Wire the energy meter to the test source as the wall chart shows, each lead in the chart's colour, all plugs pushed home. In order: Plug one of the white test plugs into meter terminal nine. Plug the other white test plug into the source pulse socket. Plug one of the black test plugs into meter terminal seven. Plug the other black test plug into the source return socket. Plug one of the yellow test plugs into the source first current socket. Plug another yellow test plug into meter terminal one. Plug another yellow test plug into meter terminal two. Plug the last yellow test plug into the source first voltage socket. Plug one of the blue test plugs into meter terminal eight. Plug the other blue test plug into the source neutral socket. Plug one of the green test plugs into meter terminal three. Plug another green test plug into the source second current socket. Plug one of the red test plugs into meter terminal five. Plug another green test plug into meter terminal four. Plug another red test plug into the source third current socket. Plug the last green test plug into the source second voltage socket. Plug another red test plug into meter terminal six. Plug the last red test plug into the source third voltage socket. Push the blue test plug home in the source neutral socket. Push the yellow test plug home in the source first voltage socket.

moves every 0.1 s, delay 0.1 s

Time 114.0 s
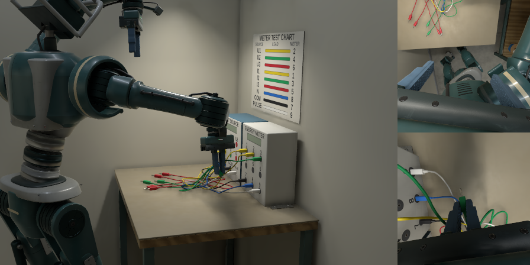C511 R520606629507599486411500454011e510545561 L449508626505599486501486401110e384469672

R487477558500453500500
R490486558500450498500
R493496556499451493500
R496503557499452487500
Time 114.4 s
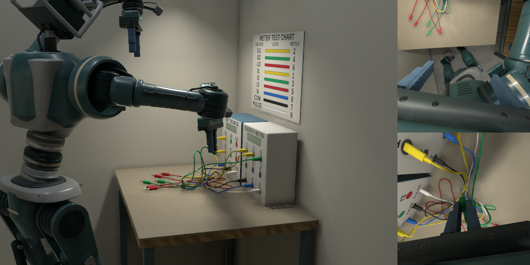C511 R515594652509599495458500409011e511542579 L449508626505599486501486401110e384470672

R503512557500458478500
R510519555502466473500e488501534
R516524543503480478500
R520523529503492486500
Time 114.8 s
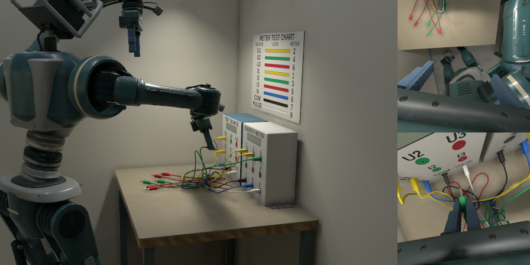C511 R516599677537593507519500402011e506543598 L449508626505599486501486401110e384470672

R518520515
R513512507502500498500
R508506501
hold
